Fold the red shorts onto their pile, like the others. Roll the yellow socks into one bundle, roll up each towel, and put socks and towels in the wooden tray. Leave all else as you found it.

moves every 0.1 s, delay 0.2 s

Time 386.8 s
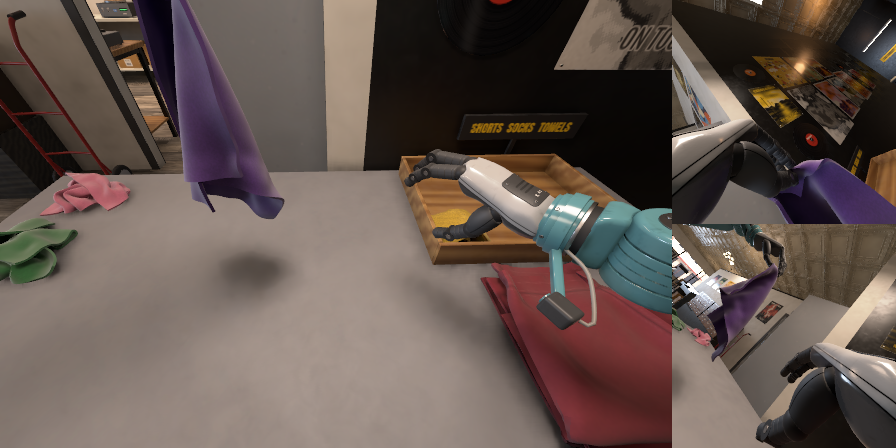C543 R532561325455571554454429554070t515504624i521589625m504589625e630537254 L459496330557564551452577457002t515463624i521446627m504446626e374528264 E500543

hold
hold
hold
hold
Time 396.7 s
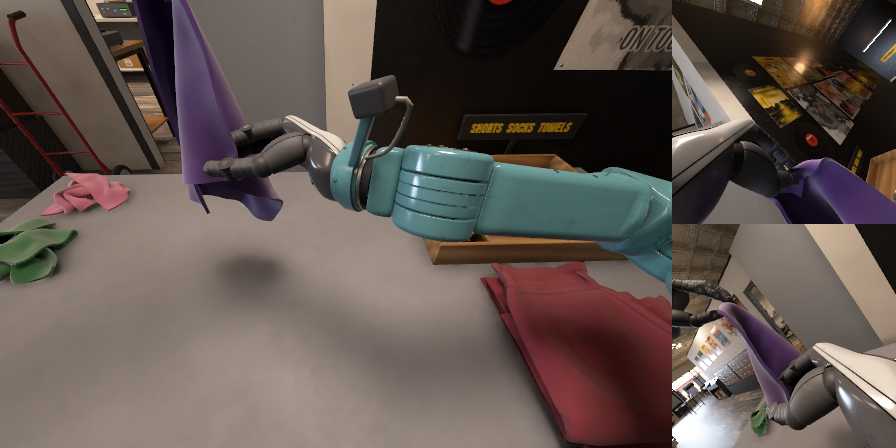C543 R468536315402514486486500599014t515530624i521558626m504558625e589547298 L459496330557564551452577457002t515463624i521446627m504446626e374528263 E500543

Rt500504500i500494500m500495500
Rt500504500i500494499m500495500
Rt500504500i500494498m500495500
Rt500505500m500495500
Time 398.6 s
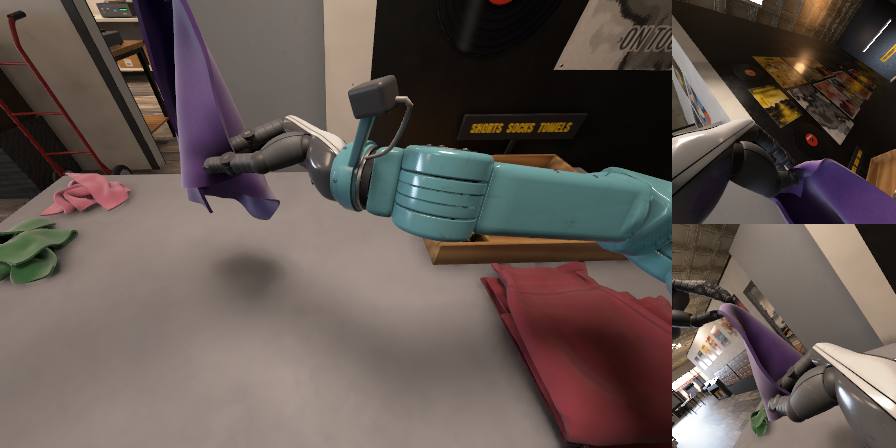C543 R468536315402514486486500599000t516535625i521548625m506549626e589547298 L459496330557564551452577457002t515463624i521446627m504446626e374528263 E500543

R518497509502499494500 L504504505498500502500
R523497512503499492500 L505504506498500503500
R524496513503499492500 L505506507498499503500
R524496514503500492500e522468484 L505507508497499503500
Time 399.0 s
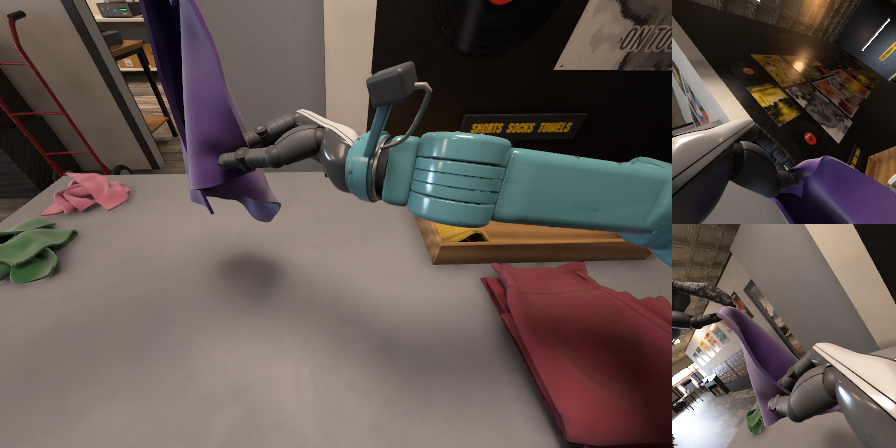C543 R474535318403520486485499599000t515535625i521548625m506549626e596540295 L460497332556567550451575455002t515463624i521446627m504446626e375527266 E500543

R524495515503500491500e519466483 L505507510497500503500
R523494515503499491500e515468483 L505508510497500503500
R522494516503499491500e511469484 L505509510497499504500
R522494517504500491500e508470483 L505509510497499504500e506495508
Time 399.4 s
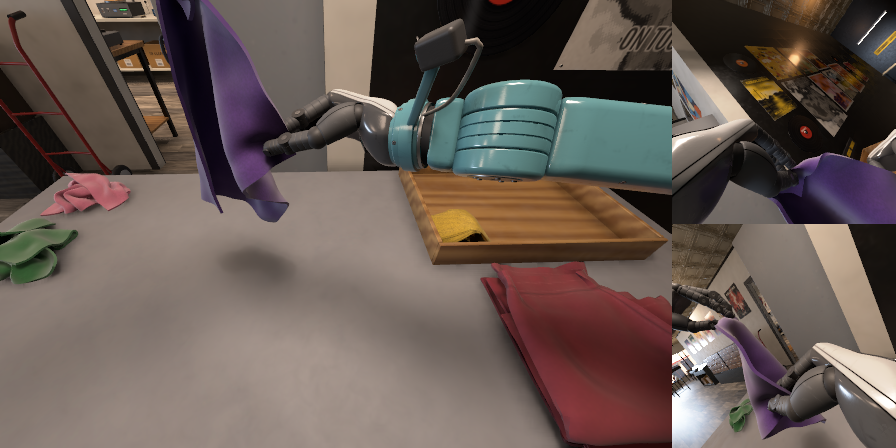C543 R485534324407533486484496599000t515535625i521548625m506549627e604526288 L462500336552571547447570452002t515463624i521446626m504446626e377526269 E500543

R522494518504500490500 L505509512497499504500
R520493519504500490500 L505509512497500504500
R519493519504501490500 L505511513496499504500
R518494519504501490500 L505512514496499504500
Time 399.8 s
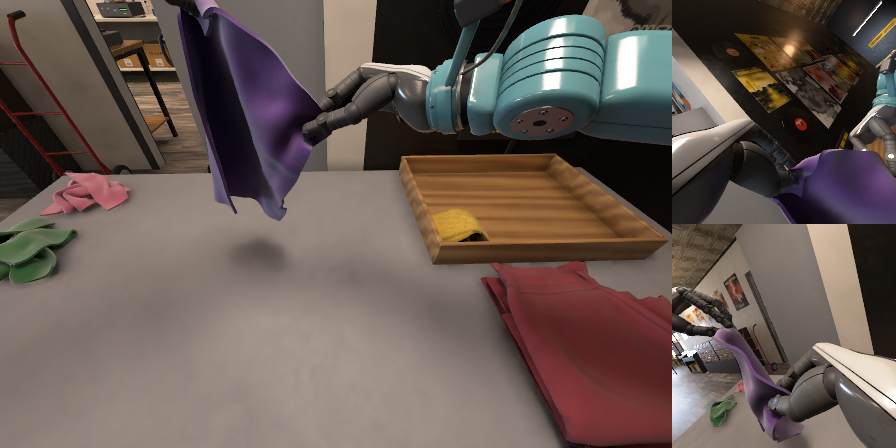C543 R493532331411544488483493598000t515535625i521548625m506549627e606516282 L464504340548576545444565449002t515463624i521446626m504446626e380525272 E500543

R518493520504500489500 L505511514496499504500
R517493521504500489500 L505512514496499504500
R515493521504501490500e495495502 L505513515496499504500
R514492522504501490500e493494503 L505514516496499504500
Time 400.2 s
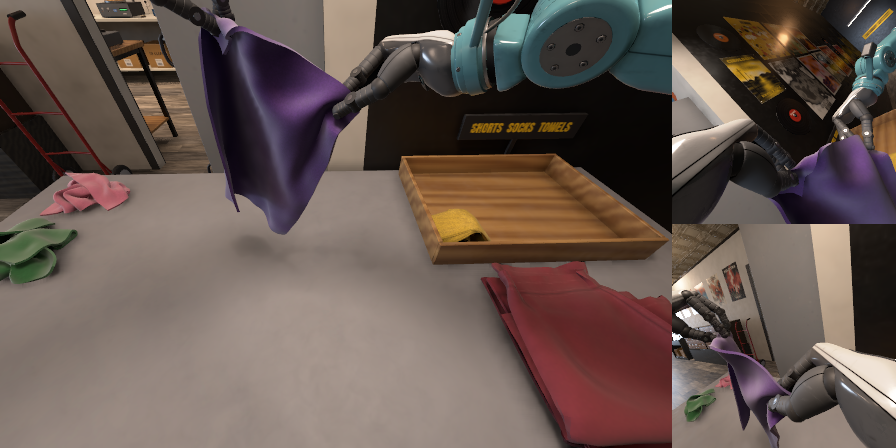C543 R502529339419558492483490598000t515535625i521548625m506549627e606513281 L466509345543581540441559444002t515463624i521446626m504446626e383524276 E500543

R513491522504502490500e490492504 L505515517496499504500
R513492523504502490500 L504515518496499505500
R512492523505502490500 L504515518496499505500
R511491523505502490500 L504515517496499504500
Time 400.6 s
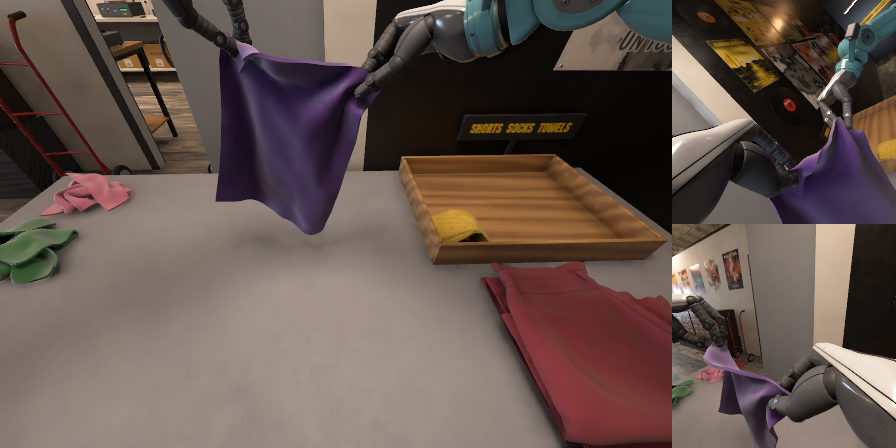C543 R509526350430571497482487598000t515535625i521548625m506549627e602511283 L468516353536586535438550440002t515463625i521446626m504447626e389524283 E500543

R508492519504502492500m499486492 L503513514497499503500
R505495513503501494500 L502509510498499503500
R503497507 L501505505
R501499502501501499500t504535484
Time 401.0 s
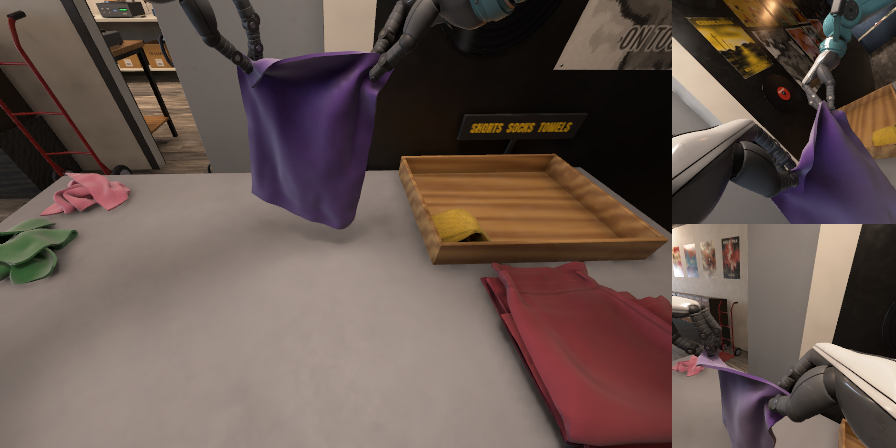C543 R514523360439579503483483597000t515535625i521548625m505549627e598509285 L470522360531590530436543436002t515463625i521446626m504447626e394524286 E500543

R500500500 L500500500
hold
hold
hold
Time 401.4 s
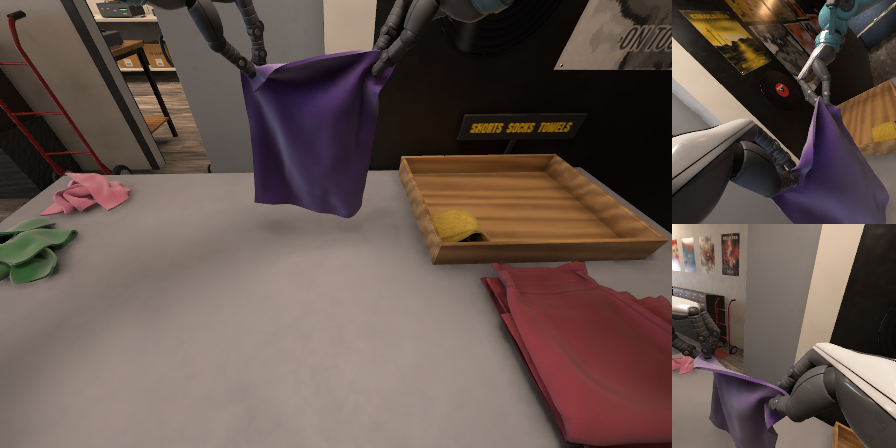C543 R514523361441581504483482597000t515535625i521548625m505549627e597509285 L470523361530591530436542436002t515463625i521446626m504447626e394524287 E500543

hold
hold
hold
hold
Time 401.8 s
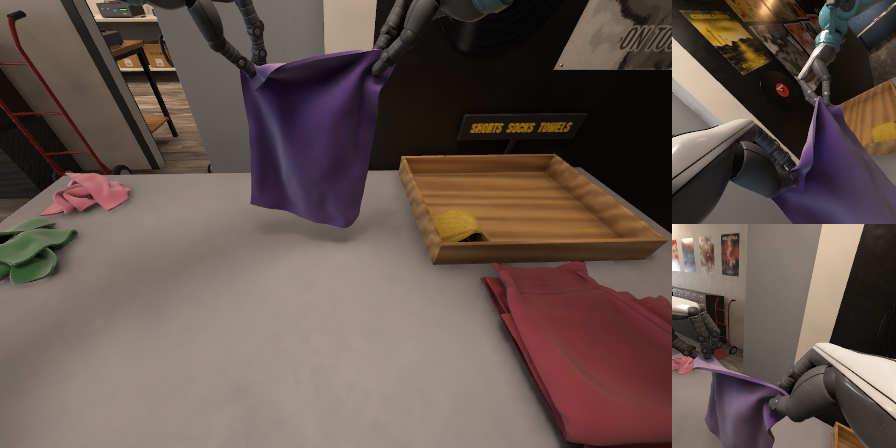C543 R514523361441581505483482597000t515535625i521548625m505549627e597509285 L470523360530591530436542436002t515463625i521446626m504447626e394524287 E500543

hold
hold
hold
hold
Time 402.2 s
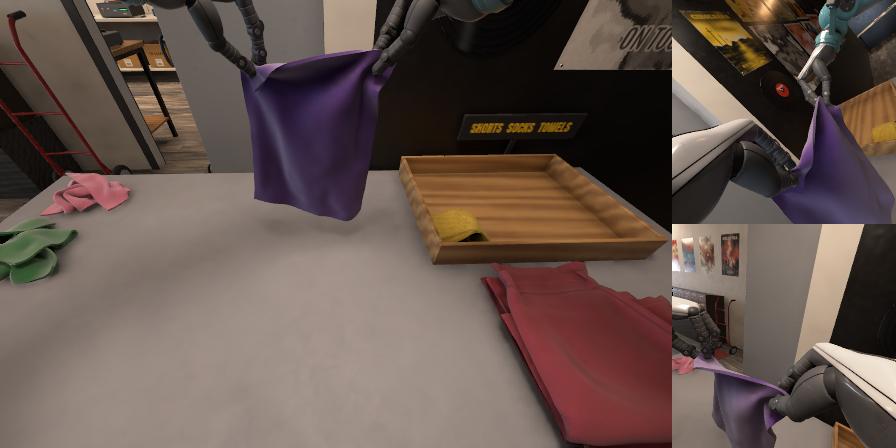C543 R514523361441581505483482597000t515535625i521548625m505549627e597509285 L470523360530591530436542436002t515463625i521446626m504447626e394524287 E500543

hold
hold
hold
hold
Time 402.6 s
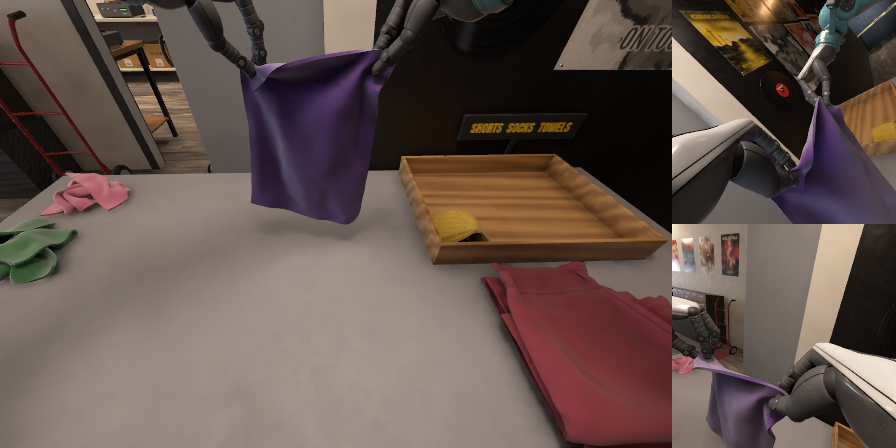C543 R514523361441581504483482597000t515535625i521548625m505549627e597509285 L470523360530591530436542436002t515463625i521446626m504447626e394524287 E500543

hold
hold
hold
hold
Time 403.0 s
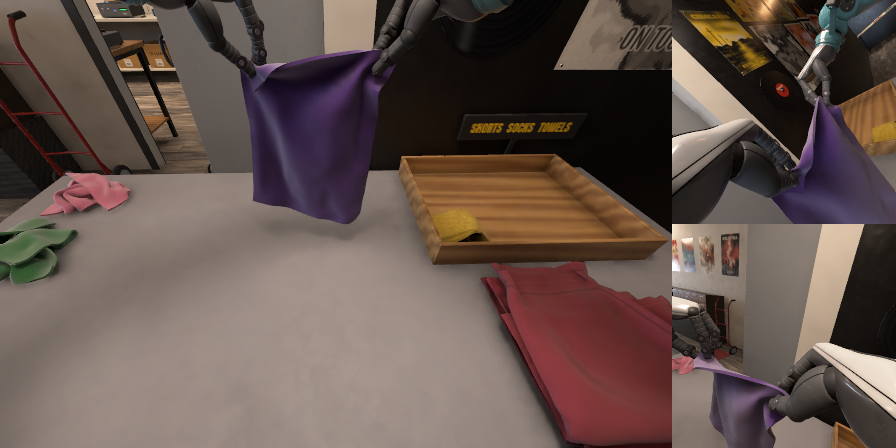C543 R514523361441581504483482597000t515535625i521548625m505549627e597509285 L470523360530591530436542436002t515463625i521446626m504447626e394524287 E500543

hold
hold
hold
hold
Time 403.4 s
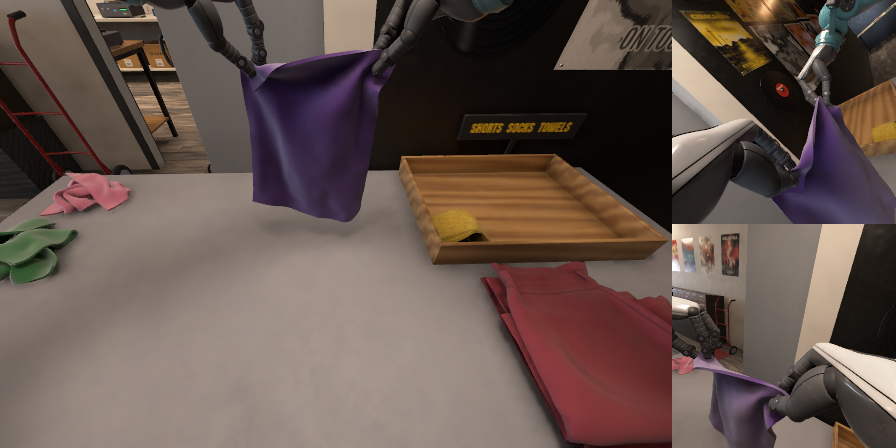C543 R514523361441581504483482597000t515535625i521548625m505549627e597509285 L470523360530591530436542436002t515463625i521446626m504447626e394524287 E500543

hold
hold
hold
hold
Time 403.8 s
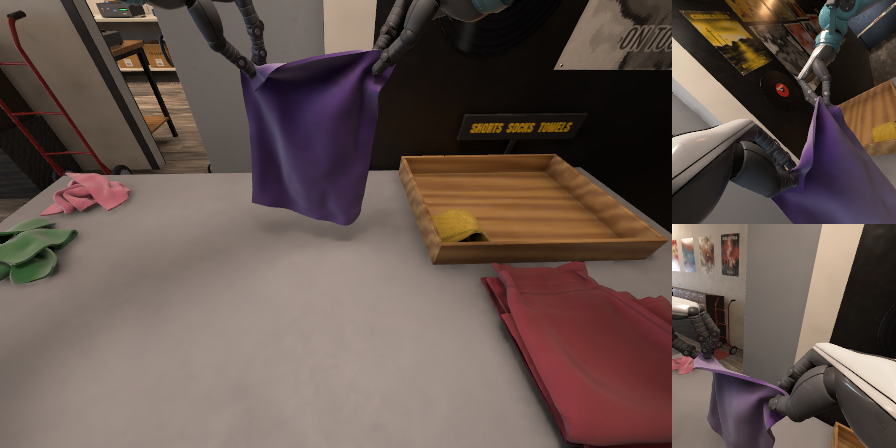C543 R514523361441581504483482597000t515535625i521548625m505549627e597509285 L470523360530591530436542436002t515463625i521446626m504447626e394524287 E500543

hold
hold
R500500506502500499500 L500500506e502496500
R500500512506501497500 L500500513501499499500e505498503
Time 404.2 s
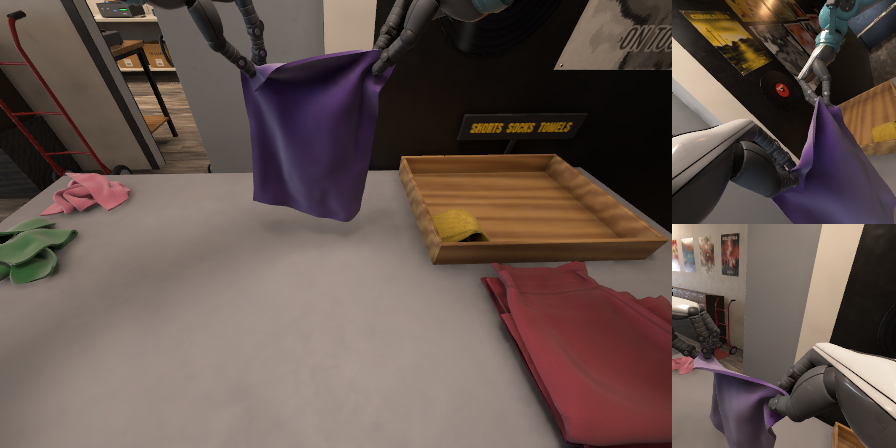C543 R514523361441581504483482597000t515535625i521548625m505549627e597509285 L470523360530591530436542436002t515463625i521446626m504447626e394524287 E500543

R499501518509503496500 L499501519502498498500
R499503523512505495500 L499504524503497497500
R499505524514505494500e490494503 L499505526503497497500
R500508522513504494500e492496502 L499509525503498497500
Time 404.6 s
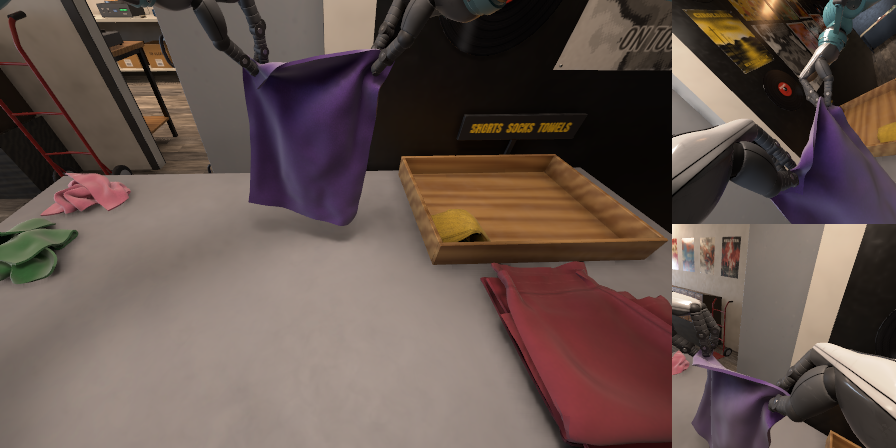C543 R514523366444582512484475596000t515535625i521548625m505549627e595508286 L470523365531590532438544436002t515463625i521446626m504447626e396524288 E500543

R500516516510503496500e496501503 L500517517503498498500
R500526510506502498500e500505503 L500525510
R500531502i497478488 L499530502
R500532496501500499500 L499532497
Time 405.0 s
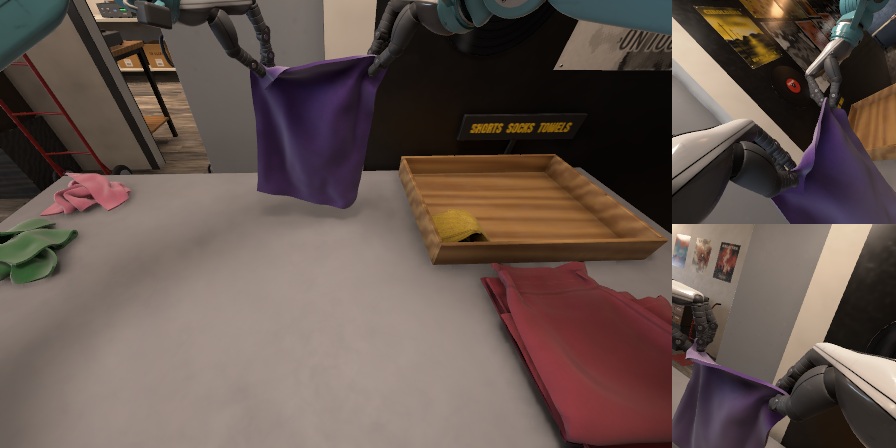C543 R514529376452582531487459590000t515536625i521549625m505549627e592508288 L470529376533587537442549435002t515463625i521446626m504446626e399529291 E500543

R500531491501501499500 L500531491
R500530486501502498500 L500529486499499500500
R499526481502503497500 L500526481499498501500
R499524478502504496500 L501524479498498501500e485504488
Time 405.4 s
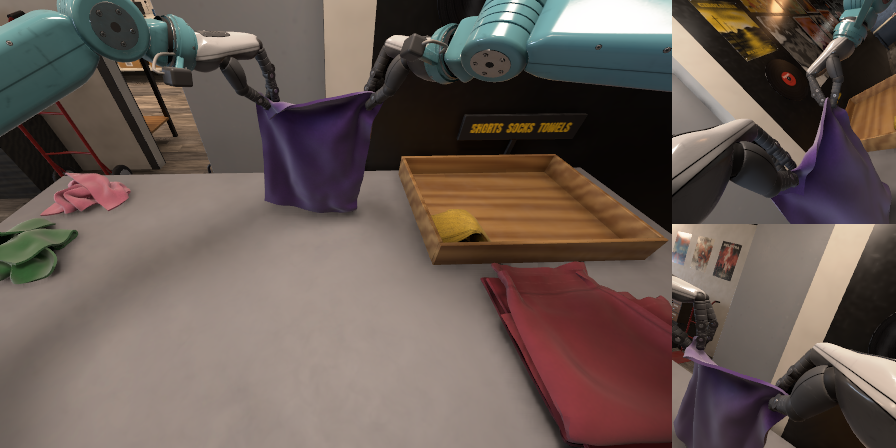C543 R514543374454582533488457590000t515536625i521549625m505550627e596513288 L469543374533587537442550435002t515463625i521446626m504446626e394535288 E500543

R499523476502504496500 L501523477498499501500
R499522475502504495500 L500522476498498502500
R500521475502504495500e504507500 L500522475497498502500
R499520475502504496500e502503500 L500521475497498502500
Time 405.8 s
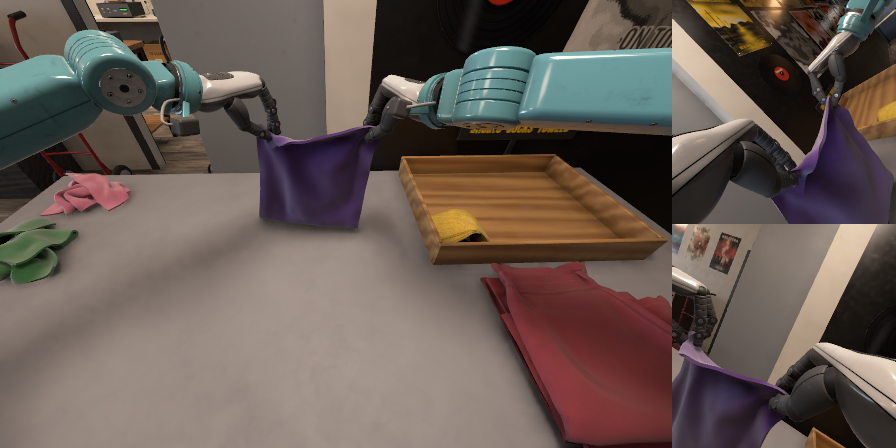C543 R514552366459583537490455589000t515536625i521549625m505550627e599517288 L470552366531588536443548433002t515463625i521446626m504446626e389537285 E500543

R499522475501503496500 L500521476498498502500
R499523476501502496500 L501522477498498502500
R499524477500502496500 L500524478497498502500
R499525478500502496500 L500524478497499502500
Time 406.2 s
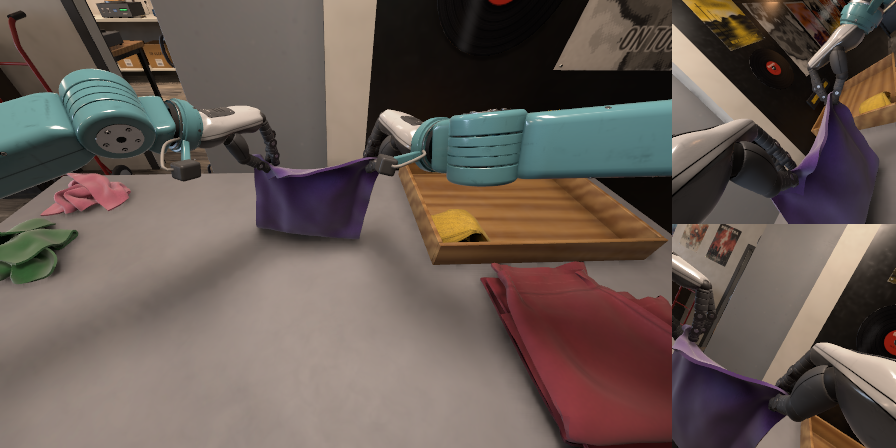C543 R514561355467585542492453588000t515536625i521549625m505550627e600520288 L469561355527590535444544430002t514463625i521447626m504446626e384540280 E500543

R499525479499502497500e496507505 L500524479497499502500
R500525479499502497500 L501525479497498502500
R500524479499502497500 L501525479497498502500
R500525478498501497500 L501524479497498502500
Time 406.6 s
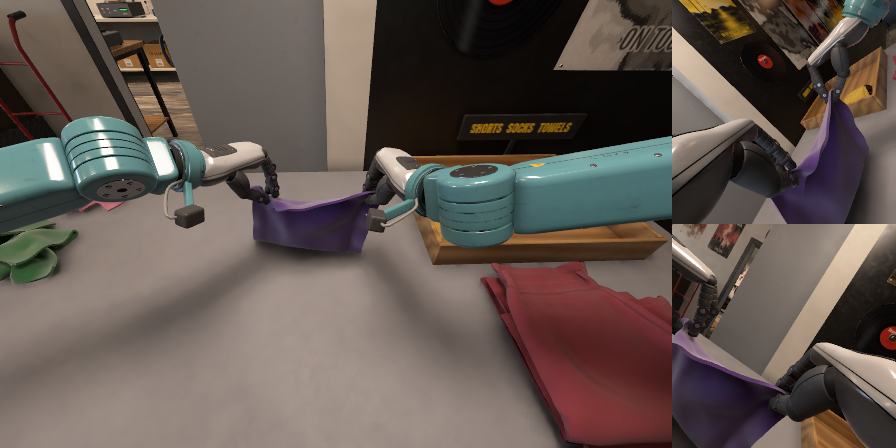C543 R514573344473586543493454588000t515536625i521549625m505550627e599525291 L469573344524592531445539426002t514463625i521447626m504447626e381545276 E500543

R499524478497501498500 L500524479496498503500e497506496
R499524478497501498500 L500524478496499503500e498505496
R499524478497500497500 L501524478495499503500e498506497
R500524478495500497500 L501524478494500504500
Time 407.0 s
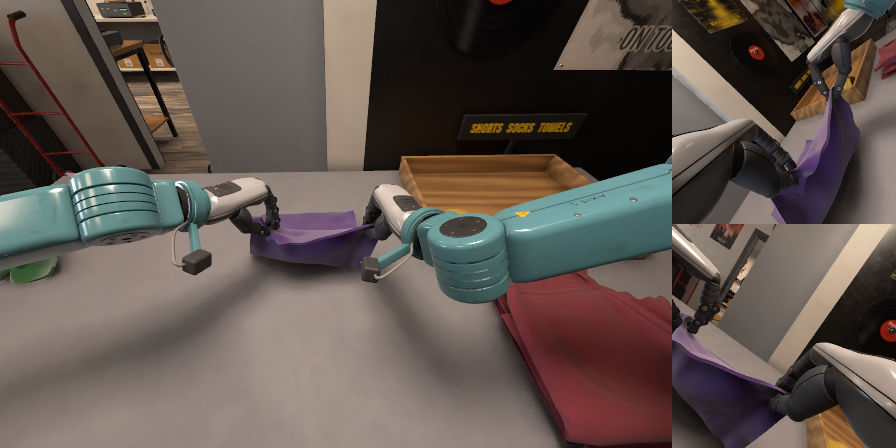C543 R514584334477588541493456590000t515536625i521549625m505550627e597530293 L470584335519594528446534423002t514464625i521447626m504447626e379549274 E500543

R500523478492501497500e492507505 L501523478493500505500
R500522478489501497500e492503505 L501522477492500505500
R499520479486500497500e494501503 L501521478492500506500
R499519481485500497500e496503502 L501519480492500506500
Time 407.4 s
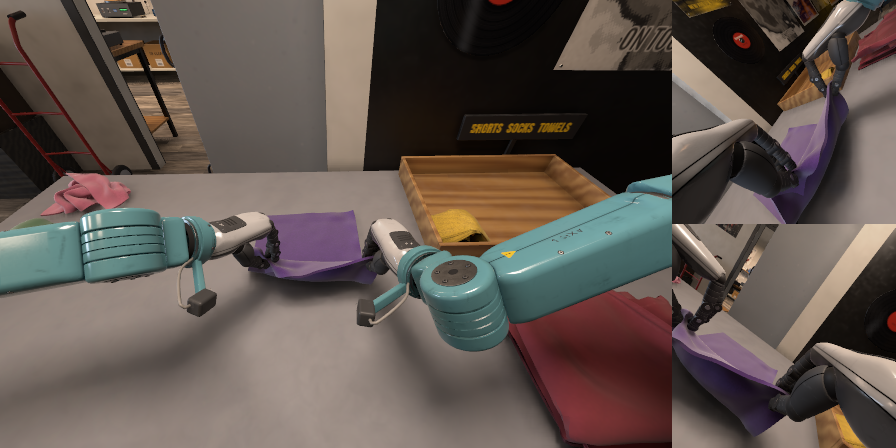C543 R514593326481592535492463593000t515536625i521549625m505550627e594534295 L470593326514597520445525420002t514464625i521447626m504447626e379551274 E500543

R500514485488501498500e497500502 L501514484493500505500
R500510489491501499500 L500511488494500504500
R499505495 L500505495
hold
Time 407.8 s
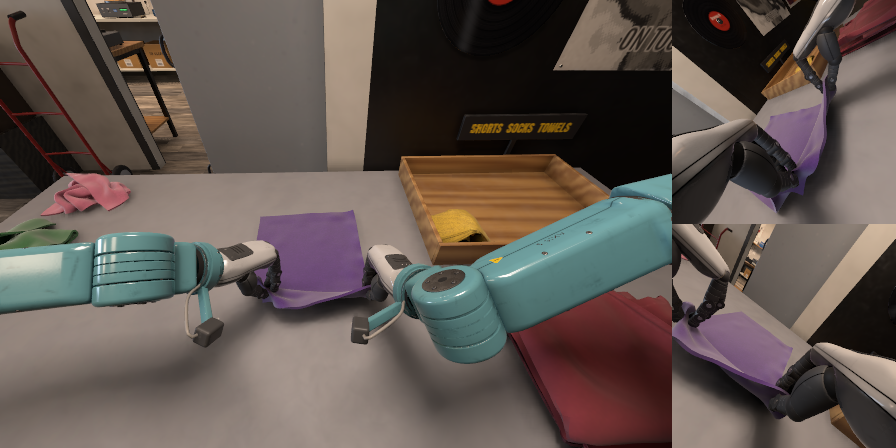C543 R514601317484597517491482598000t515536625i521549625m505550627e592535296 L470601317507599509443512418002t514464625i521447626m504447626e381553276 E500543

L500500500
hold
hold
hold
hold
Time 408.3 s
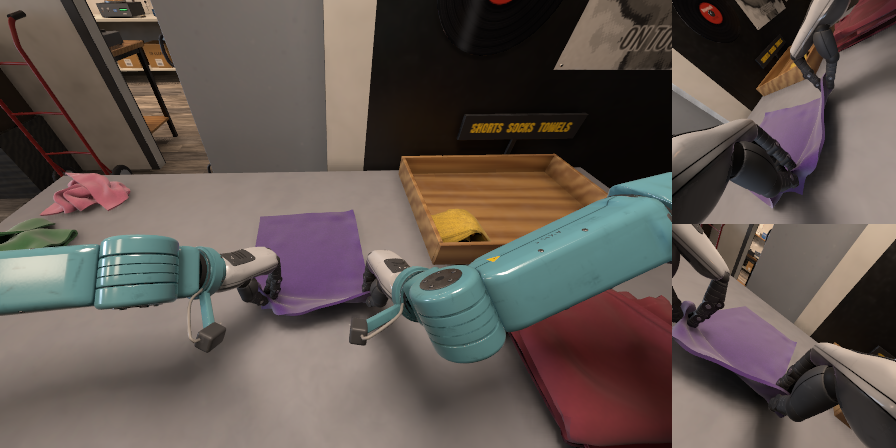C543 R514602315485598513492486599000t515536625i521549625m505550627e592534296 L470602315505600507443508418002t514464625i521447626m504447625e381553276 E500543

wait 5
R499500502497499499500 L498500501497499500500
R497499505493499499500 L496499502494498500500
R495498508490500499500 L495498503490497499500
R494497510487500499500 L494497504487497499500
R493498510486499499500 L493498505485497499500
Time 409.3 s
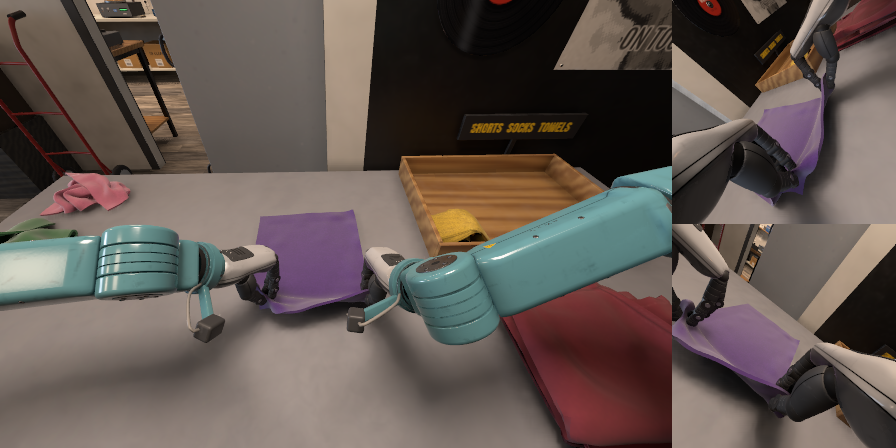C543 R513602317486599506491493599000t515536625i521549625m505550627e592533296 L469602316505600501445503417002t514464625i521448626m504447625e381552276 E500543

R494498510486499499500 L493499506485496499500
R494499511485499499500e492492502 L494499506485496499500
R495499511485500498500 L495500506485497500500
R496500510485500498500 L496500506486497500500
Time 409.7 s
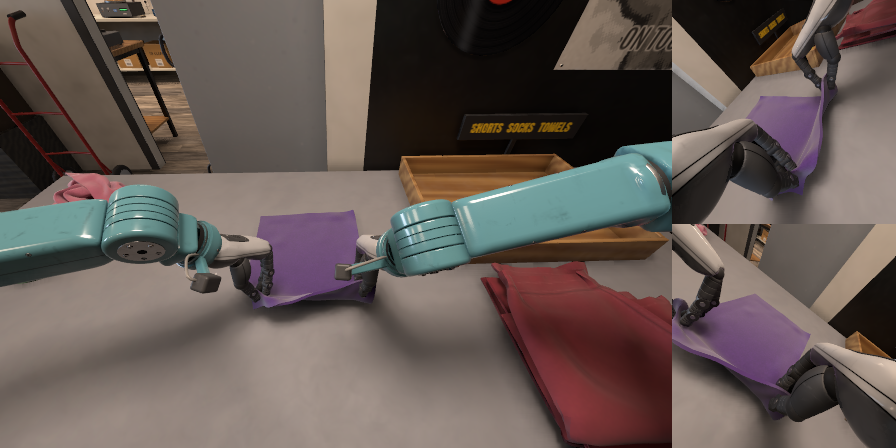C543 R510601321488598482490517598000t515536625i521548625m505549627e589529297 L465601317508597477450484415002t514464625i521448626m504447625e382549278 E500543

R497501510485500499500 L497501507486497500500
R498501510485500499500 L498501507486497500500
R499502510485500499500 L498502507486497500500
R499504510485500499500 L499504508486497501500e512499512
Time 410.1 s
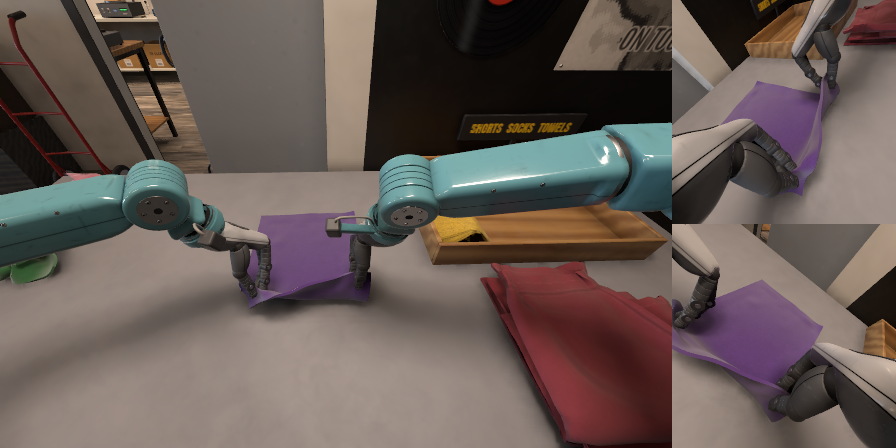C543 R509602324490591460491539592000t515535625i521548625m505549627e585530299 L464602319510590457453466418002t514465625i521448626m504447625e386549282 E500543

R499506509485500498500 L499505508486497501500e514500513
R499506509486500498500 L499506508486498501500i498523489e515503512
R499507509486500498500 L499507509486498500500e516505512
R499508509485500498500 L499508509487498501500t506464483
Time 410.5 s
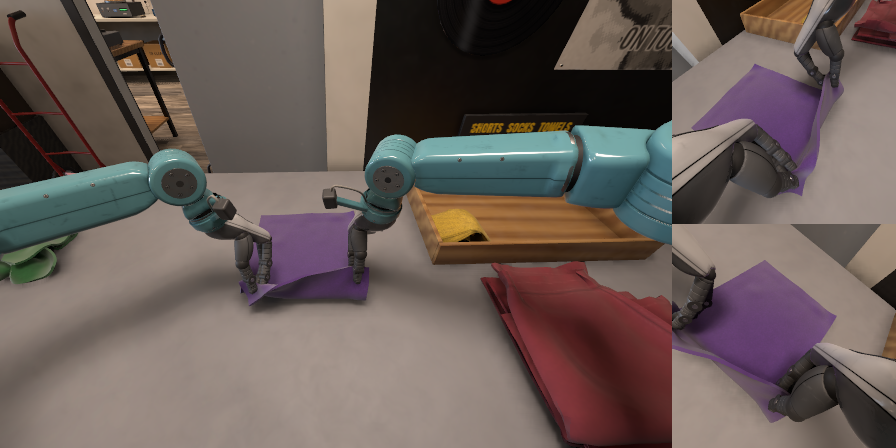C543 R509603328492580441492558581000t515535625i521548625m505549627e578535301 L464603322511578439457448426002t513465625i521449626m504447625e392549287 E500543

R500509508486500498500 L499509509488498501500
R500507506489500499500 L500507508490499501500
R500505504492500499500 L500505506493499501500
R500503502495500499500 L500503503496499501500
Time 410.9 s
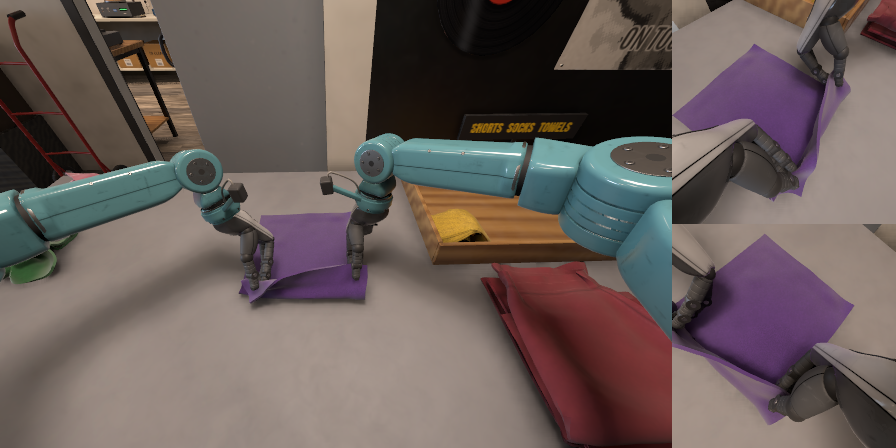C543 R508606330494567426493574567000t515535625i521548625m505549627e569541303 L464606325512566426459435436002t513466625i521450626m504448625e399552292 E500543

hold
hold
hold
hold
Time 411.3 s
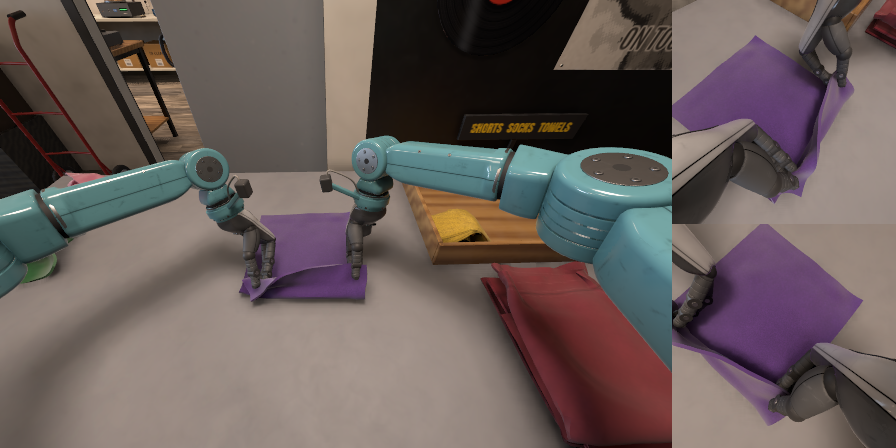C543 R508606331494564423494577564000t515535625i521548625m505549627e566543304 L464606326512563424460433438002t513466625i521450625m504448625e401553293 E500543

hold
hold
hold
hold
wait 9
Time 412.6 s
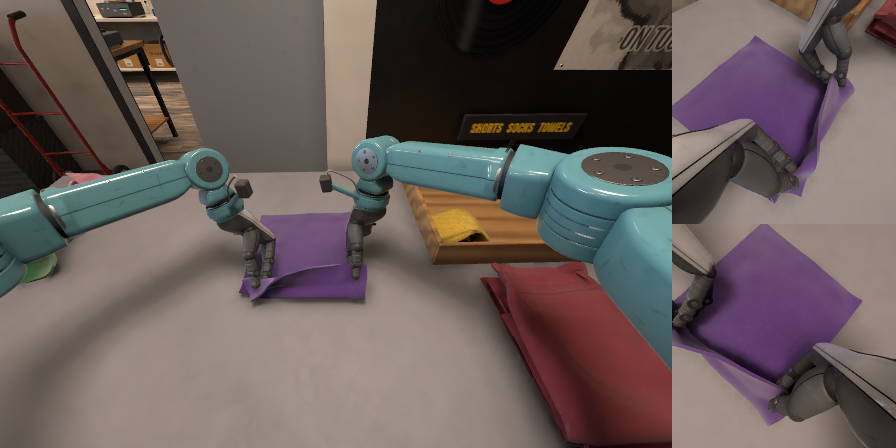C543 R508606331494564423494577564000t515535625i521548625m505549627e566543304 L464606326512564424460433437002t513466625i521450625m504448625e401552293 E500543

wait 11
Lt505467485i499519491m500508496
Lt504483493i500505496m500499498
Lt502501498i501489500m500489500
Lt502508499i501484501m500486501
Lt502510500i500484500m500487501
Lm500493501
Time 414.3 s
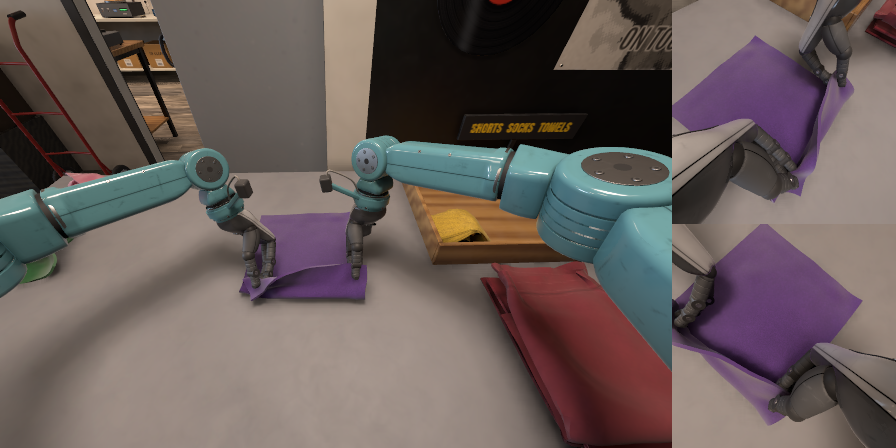C543 R508606331494564423494577564000t515535625i521548625m505549627e566543304 L464606326512564424460433437005t513465624i521447625m504444624e401552293 E500543

Lt500503500i500497499m500498500
hold
Li500501500m500501500
hold
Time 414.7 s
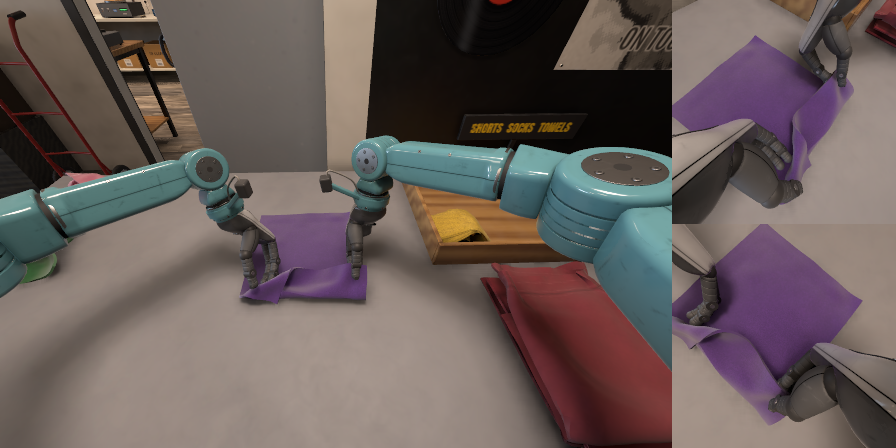C543 R508606331494564423494577564000t515535625i521548625m505549627e566543304 L464606326512564424460433438027t515474624i521432625m504433625e401552293 E500543

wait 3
L500498504
L500496509
L499493514500500499500
L498490516
L498486513501499501500
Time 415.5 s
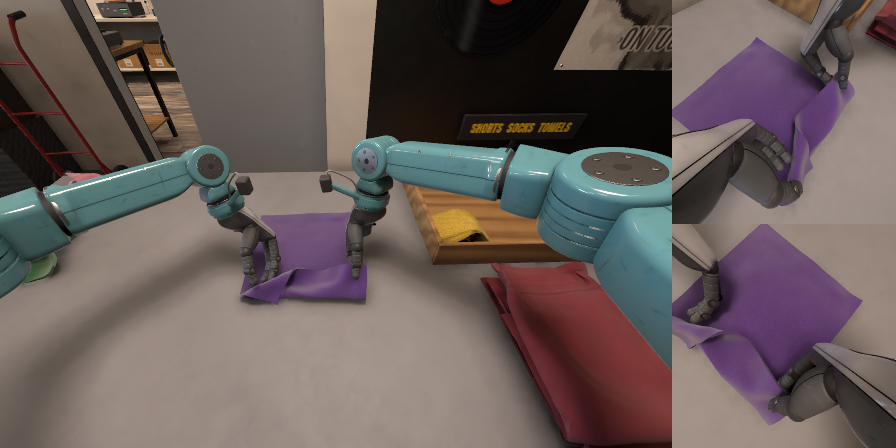C543 R508606331494564423494577564000t515535625i521548625m505549627e566543304 L463606328512564424460433438027t515474624i521432625m504433625e402552294 E500543

L499483508503498502500
L500483503506495503500
L501485499509493504500
L502488497510492504500
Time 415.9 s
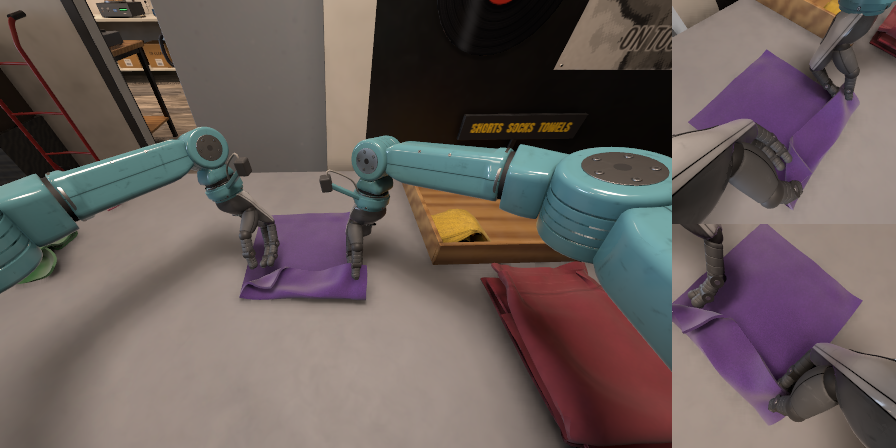C543 R508606331494564423494577564000t515535625i521548625m505549627e566543304 L463599333513566426462434435027t515474624i521432625m504433625e403548295 E500543

L502491496510492505500e486487492
L503492496510492505500e488487493
L503492496511492504500e489489493
L503494496510492504500
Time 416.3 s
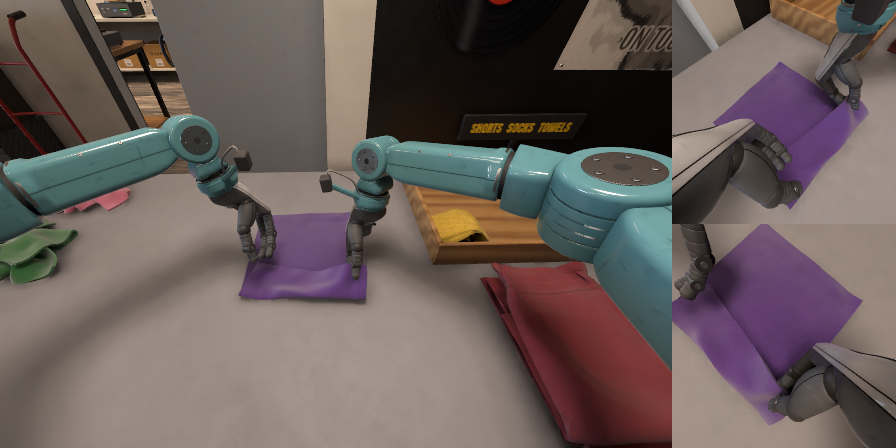C543 R508606331494564423494577564000t515535625i521548625m505549627e566543304 L464595333516576437474442423027t515474624i521432625m504433625e398544292 E500543

L503494496510492504500
L503495496508493504500
L502497497505495503500
L501499498503498501500
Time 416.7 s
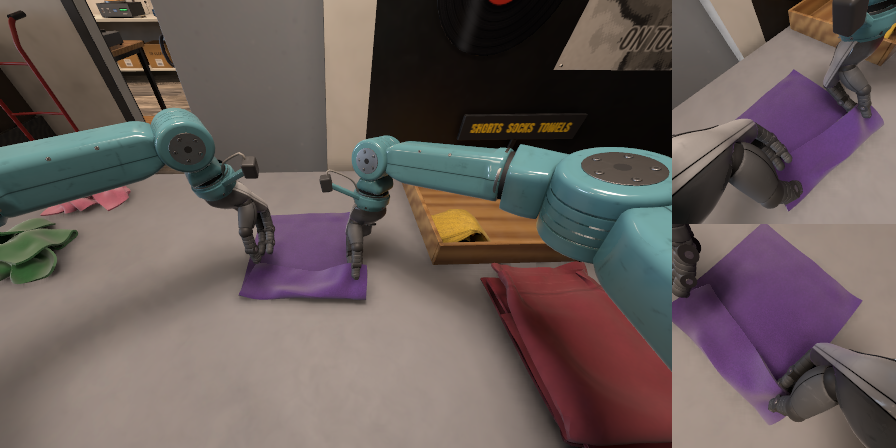C543 R508606331494564423494577564000t515535625i521548625m505549627e566543304 L465592332518586452487454412027t515474624i521432625m504433625e394540289 E500543

hold
L500500500
hold
hold
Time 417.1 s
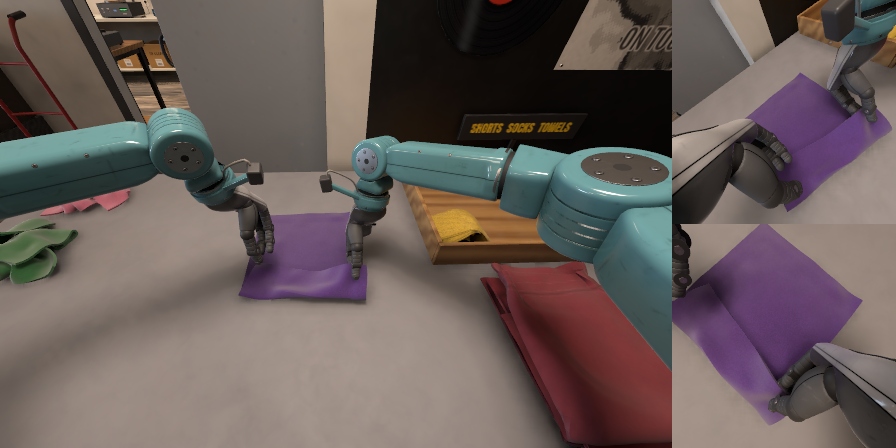C543 R508606331494564423494577564000t515535625i521548625m505549627e566543304 L466592331518589457492458409027t515474624i521432625m504433625e394539289 E500543

hold
hold
hold
hold
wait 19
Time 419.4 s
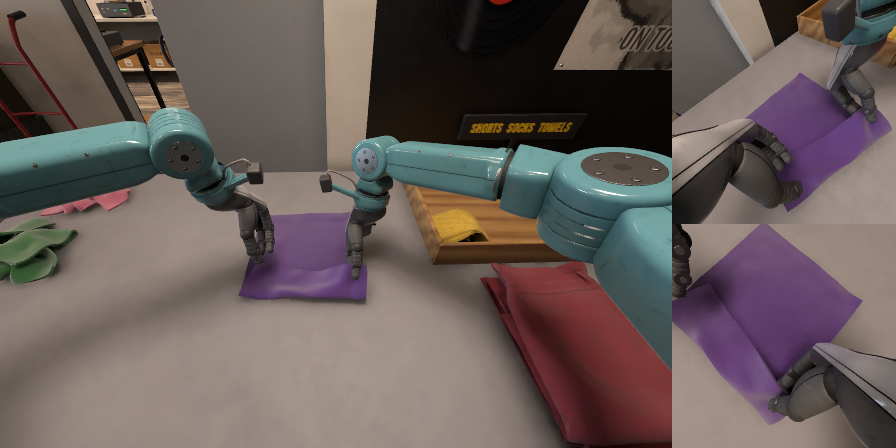C543 R508606331494564423494577564000t515535625i521548625m505549627e566543304 L466592331518589457492458410027t515474624i521432625m504433625e394539289 E500543

hold
hold
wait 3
R499500504
R499501508
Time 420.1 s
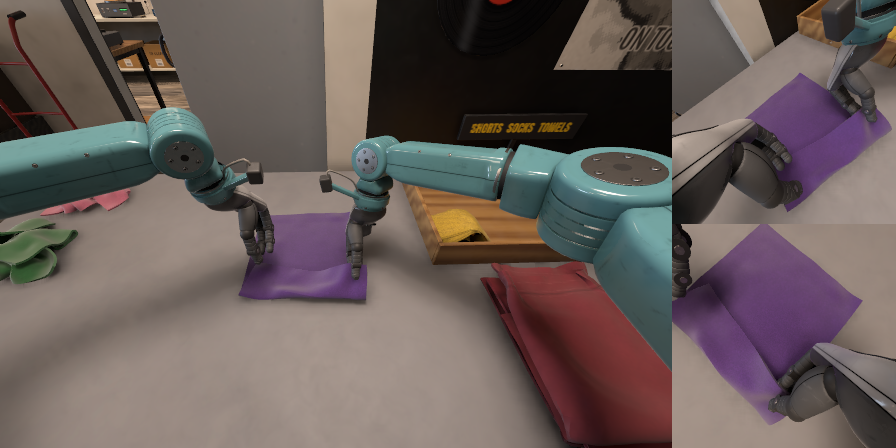C543 R508606331494564423494577564000t515535625i521548625m505549627e566543304 L466592331518589457492458410027t515474624i521432625m504433625e394539289 E500543

R498502509
R498502508
R499501505
hold
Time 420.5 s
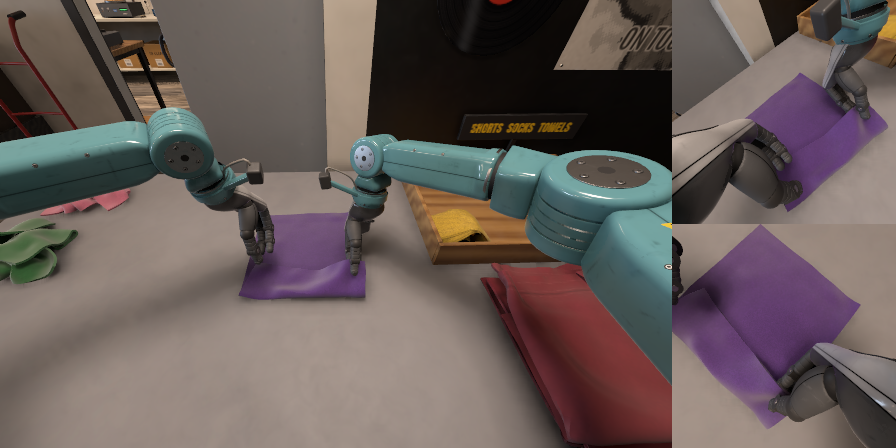C543 R508607334494564423494577564000t515535625i521548625m505549627e563544304 L466592331518589457492458410027t515474624i521432625m504433625e394539289 E500543

hold
hold
Ri497479489
Rt503527488i498486493m500493494
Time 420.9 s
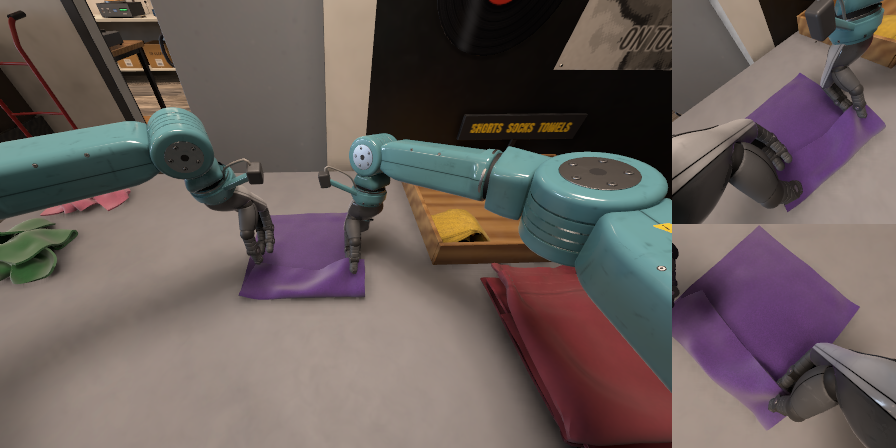C543 R508607335494564423494577564000t515535625i521548625m505549627e562544304 L466592331518589457492458410027t515474624i521432625m504433625e394539289 E500543

Rt501509496i500503499m499507499
Rt500494499i500515501m500515500
Rt500490500i500518501m501513500
Rt500488501i499517500m501512500
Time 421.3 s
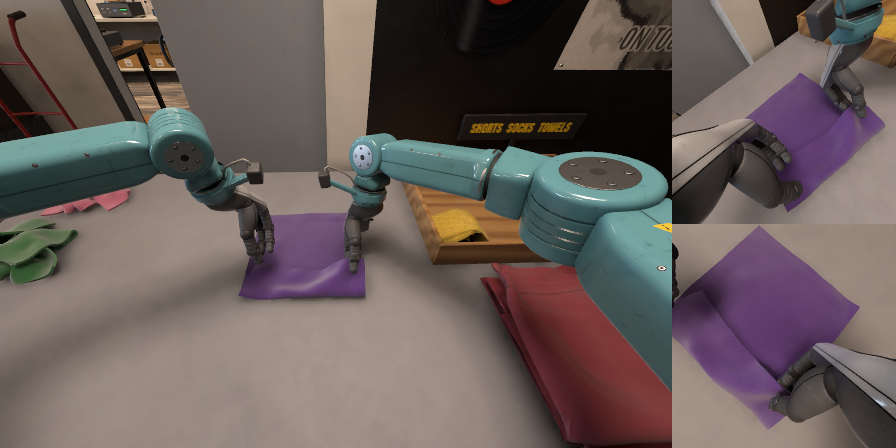C543 R508607335494564423494577564000t515537624i521551625m504553626e562544304 L466592331518589457492458410027t515474624i521432625m504433625e394539289 E500543

Rt500494501i500507500m500505500
Rt500499500i500501499
Ri500498500
hold
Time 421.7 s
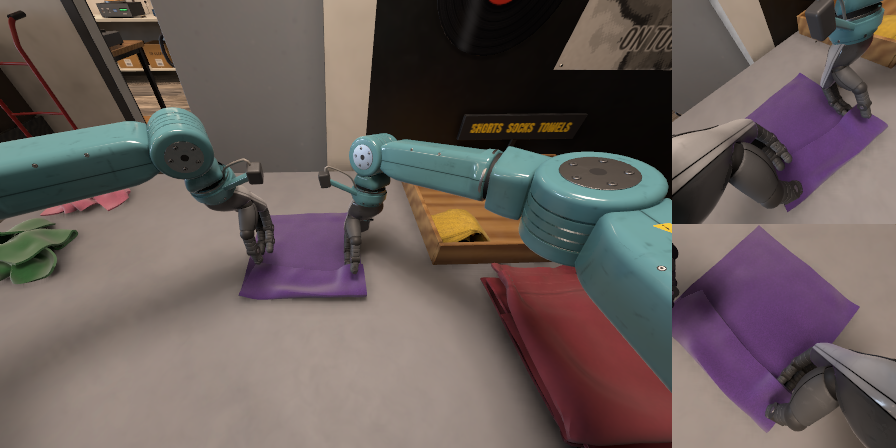C543 R508607335494564423494577564024t515527624i521566625m504566626e562544304 L466592331518589457492458410027t515474624i521432625m504433625e394539289 E500543

Rm500501499
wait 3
R500499503
R500497506
R500495508m500500501
R501493510
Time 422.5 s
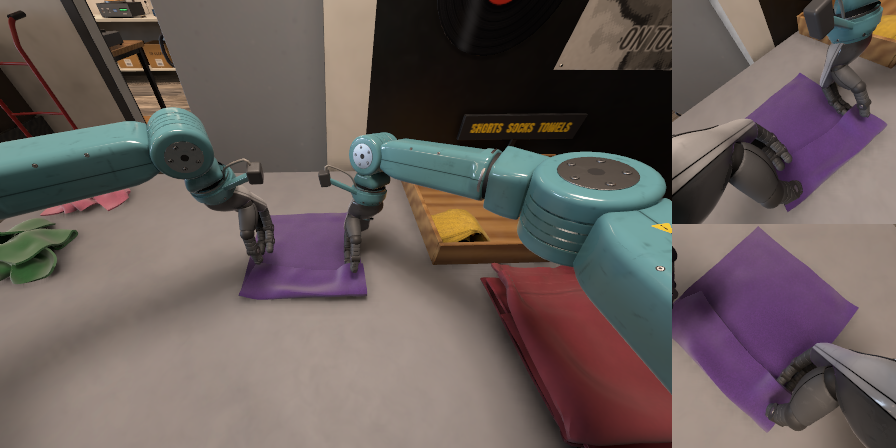C543 R508606336494564423494577564024t515527624i521566625m504567625e561544304 L466592331518589457492458410027t515474624i521432625m504433625e394539289 E500543

R501492512
R500492512
R500494509
R501496506
